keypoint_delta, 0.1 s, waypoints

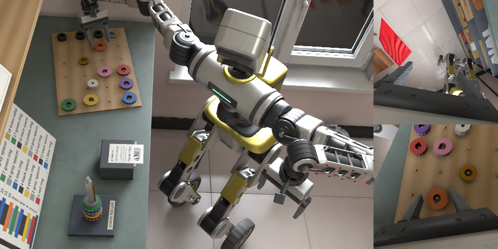R -242 1280 1414, 27 86 -44, -86 1 -52, 65. L 346 1038 578, 0 100 0, -72 0 69, 110. Base. Camera 1323, 7 78 62, 100 -9 0

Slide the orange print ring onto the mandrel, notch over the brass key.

R501510501498501497497500499 L500500500 B500500500
